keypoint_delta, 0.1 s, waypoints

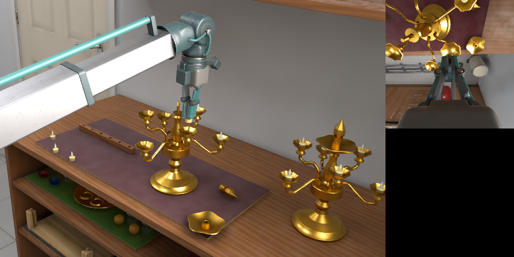R 19 434 1078, -1 100 4, 77 3 -63, 6. Base. Camera 721, 3 41 91, 100 -7 0

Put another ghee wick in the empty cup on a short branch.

R500525500497500503503500497 B500500500
